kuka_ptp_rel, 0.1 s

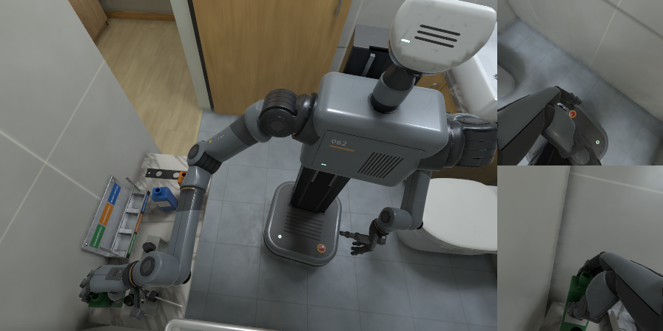R joints 13 49 -13 89 -13 -79 111, 611 -566 952, 48 -32 -82, 1 -93 37, 42, tips 17 17 124, 26 74 124, 6 76 125, -15 78 121. L joints -55 15 -8 118 -151 50 -109, 195 138 662, 11 -76 -64, -26 -64 72, 96, tips 17 13 122, 29 -106 123, 6 -107 125, -18 -107 121. Torso joints 655. Base. Camera 510 -174 1700, -46 -15 -87, -28 96 -2

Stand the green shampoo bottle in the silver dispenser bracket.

R: PTP_REL {A1 0.18, A2 0.10, A3 0.18, A4 0.12, A5 0.19, A6 -0.18, A7 -0.33}
R: GRIP(26.7)
